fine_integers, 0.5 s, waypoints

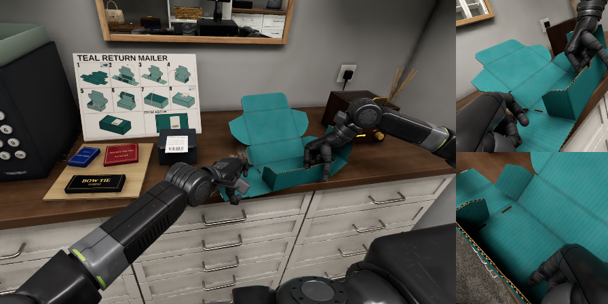R 461 -49 28, -45 17 -88, 82 48 -32, 35, tips 16 9 127, 16 73 129, 7 45 63, -10 43 56, -22 42 51. L 423 189 44, 13 -48 -87, -81 45 -37, 35, tips 16 -12 112, 15 -81 112, 6 -43 74, -10 -40 66, -21 -39 60. Base. Camera -15 356 485, 79 -21 -58, -22 -97 6
46063,-4932,2776,-13848,-22588,1233,3456,1598,949,12704,1624,7344,12898,659,4465,6313,-1039,4265,5594,-2165,4152,5131,42294,18934,4372,13919,-25786,7541,3494,1555,-1223,11163,1530,-8085,11201,622,-4349,7439,-978,-4025,6598,-2127,-3935,5966,0,0,0

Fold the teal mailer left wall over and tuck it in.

45882,-5005,2077,-13815,-22488,1493,3520,1527,1149,12712,1573,8154,12802,659,4416,6349,-1054,4236,5599,-2107,4143,5120,42384,20908,-766,13167,-26353,8075,2290,1563,-1857,10809,1585,-7534,10836,623,-4351,7205,-988,-4023,6366,-2089,-3926,5736,11,12,3
